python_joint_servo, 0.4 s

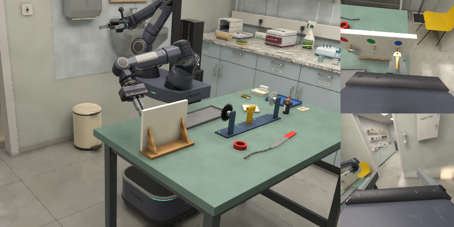R joints 57 -45 -22 145 67 81 67, 253 -283 361, 96 27 -7, 26 -96 -12, 110. L joints 31 59 46 55 75 -90 101, 621 510 154, 3 72 -69, 100 -4 0, 7. Torso joints 540. Base. Camera 1532 1623 712, -65 -67 -36, -74 68 6
right.servo_j([0.998, -0.781, -0.379, 2.529, 1.171, 1.419, 1.162])
right.gripper.move(0.110)
left.servo_j([0.538, 1.030, 0.809, 0.964, 1.303, -1.564, 1.762])
left.gripper.move(0.007)
torso.move(0.540)
base.move(0.000, 0.000, 0.000)

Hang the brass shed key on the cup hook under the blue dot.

left.servo_j([0.541, 1.034, 0.810, 0.962, 1.308, -1.560, 1.751])
left.gripper.move(0.000)
